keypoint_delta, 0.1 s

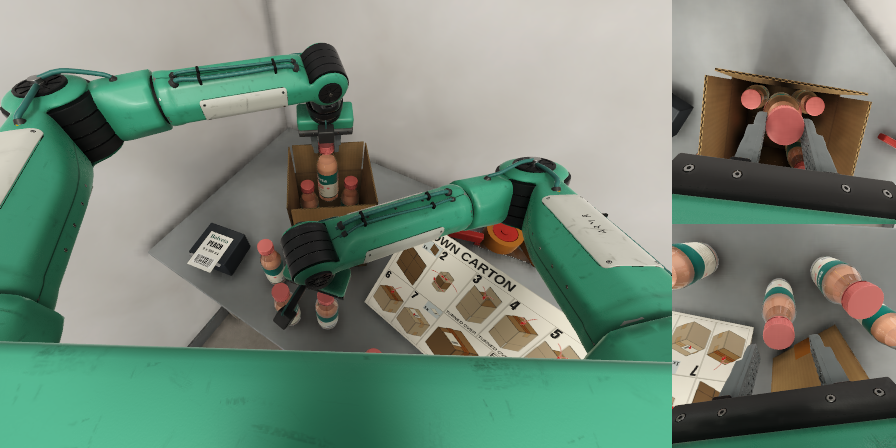R -28 566 223, 5 99 13, -95 0 33, 55. L -23 451 530, -1 96 28, 100 -1 7, 37. Base. Head 2 55. Camera 785, 0 83 56, 100 0 0

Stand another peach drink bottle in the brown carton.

R500500500 L500552501489500501509500501 B500500500 E501500
